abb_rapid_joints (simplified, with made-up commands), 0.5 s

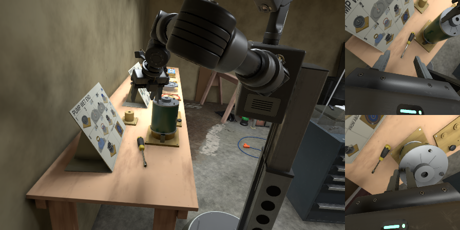R joints 109 -4 -109 87 -71 20 9, 507 16 230, 0 0 -100, -13 -99 0, 18. L joints 124 62 -111 131 -59 5 -63, 476 284 318, 35 -35 -87, -71 -71 0, 65. Torso joints 847. Base. Camera 179 981 575, 23 -89 -39, -95 -29 10
T_ROB_R: MoveAbsJ [109.1,-3.9,-109.1,86.9,-70.5,20.2,8.6], v10, fine, tool0;
T_ROB_R: g_MoveTo 18.1;
T_ROB_L: MoveAbsJ [124.1,62.0,-111.0,130.7,-59.3,5.4,-62.9], v10, fine, tool0;
T_ROB_L: g_MoveTo 64.7;
Set_torso [846.8];
Set_base [0.0,0.0,0.0];

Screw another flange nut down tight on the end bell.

T_ROB_R: MoveAbsJ [116.0,4.1,-113.5,96.6,-65.8,23.8,-9.2], v150, fine, tool0;
T_ROB_R: g_MoveTo 22.1;
T_ROB_L: MoveAbsJ [124.0,62.0,-111.0,130.6,-59.3,5.4,-63.0], v10, fine, tool0;
Set_base [0.1,0.0,0.0];
